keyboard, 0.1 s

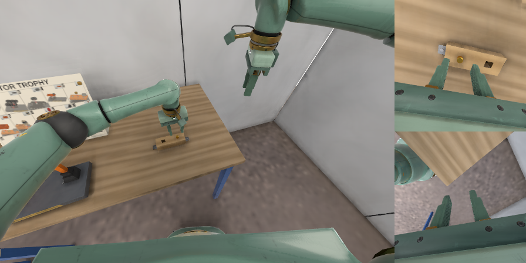R 164 245 380, -1 100 1, 14 -1 99, 35. L -96 470 381, 1 100 -1, -95 0 -31, 41. Base. Camera 556, 0 78 63, 100 0 0

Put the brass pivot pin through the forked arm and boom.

L> w1
